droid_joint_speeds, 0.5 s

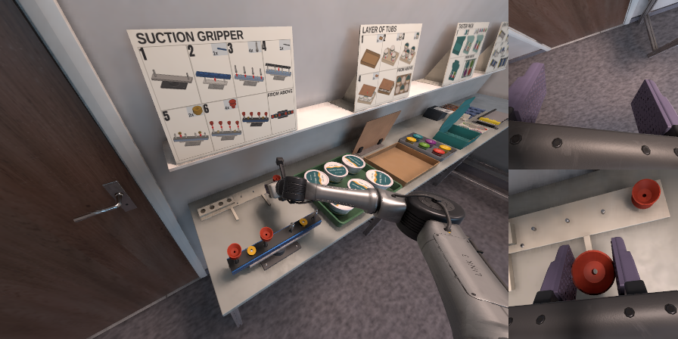R joints 74 54 -86 101 -142 55 62, 646 -301 105, 73 0 -68, 1 -100 0, 38. L joints 66 122 -39 136 -72 64 0, 293 457 370, 62 -4 -79, -34 -91 -22, 94. Torso joints 328. Base. Head -24 42. Camera 237 -34 635, 68 -30 -67, -41 -91 0

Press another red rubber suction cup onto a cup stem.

[0.05, 0.24, 0.01, 0.60, -0.07, 0.34, 0.27, 0.99, 0.00, 0.00, -0.01, 0.00, 0.00, -0.01, 0.00, 0.00, 0.002, 0.000, 0.000, 0.000, 0.00, 0.00]
